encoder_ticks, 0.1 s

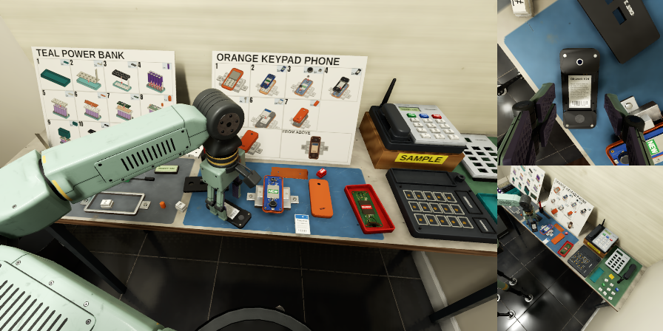R joints -78 99 80 129 77 92 70, 583 78 843, 0 0 -100, 85 -52 0, 57. Torso joints 588. Base. Head 4 45. Camera 237 5 1319, 70 5 -71, 6 -100 0
1158,3176,2959,3513,2920,3090,2840,57,588,0,0,2048,2090,2563

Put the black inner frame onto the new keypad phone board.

1159,3171,2970,3517,2931,3084,2840,57,587,0,0,2048,2090,2563
